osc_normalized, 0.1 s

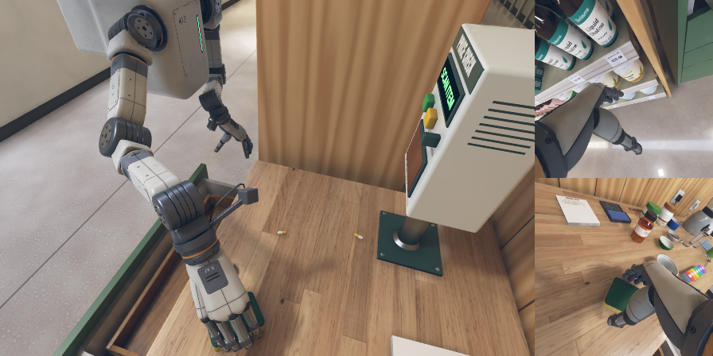R 484 -583 191, 14 14 -98, 68 -73 -1, 83, tips 15 -2 124, 21 96 125, 4 96 125, -12 97 122, -28 97 106. L 194 6 21, -24 -4 -97, -91 -34 24, 96, tips 15 12 123, 21 -106 124, 4 -106 125, -13 -107 122, -28 -104 102. Camera 588 -771 706, -22 69 -69, 95 32 1

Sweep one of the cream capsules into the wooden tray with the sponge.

[0.004, 0.003, -0.024, 0.000, 0.000, 0.000, -0.75, 0.000, 0.000, 0.000, 0.000, 0.000, 0.000, 0.000, 0.000, 0.000, 0.000, 0.000, 0.000, 0.000, 0.000, 0.000, 0.000, -0.001, 0.003, 0.000, 0.000, 0.000, -1.00, 0.000, 0.000, 0.000, 0.000, 0.000, 0.000, 0.000, 0.000, 0.000, 0.000, 0.000, 0.000, 0.000, 0.000, 0.000]
